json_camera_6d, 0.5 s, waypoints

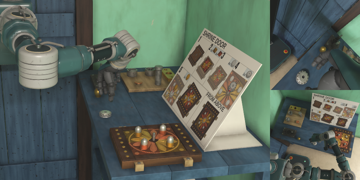R -94 14 1504, -3 93 36, -42 -34 84, 51, tips 15 14 124, 24 80 126, 6 80 126, -10 40 66, -22 39 60. Base. Camera 653, 3 -93 -37
{"arm": {"position": [-0.094, 0.014, 1.504], "rotation": [-0.909, 0.120, -0.399, -0.415, -0.339, 0.844], "gripper": 0.051, "thumb": [0.015, 0.014, 0.124], "index": [0.024, 0.080, 0.126], "middle": [0.006, 0.080, 0.126], "ring": [-0.010, 0.040, 0.066], "little": [-0.022, 0.039, 0.060]}, "base": [0.000, 0.000, 0.000]}

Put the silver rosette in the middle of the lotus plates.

{"arm": {"position": [-0.100, 0.023, 1.517], "rotation": [-0.910, 0.121, -0.397, -0.414, -0.346, 0.842], "gripper": 0.051, "thumb": [0.015, 0.014, 0.124], "index": [0.024, 0.079, 0.125], "middle": [0.006, 0.080, 0.126], "ring": [-0.010, 0.040, 0.066], "little": [-0.022, 0.039, 0.060]}, "base": [0.000, 0.000, 0.000]}
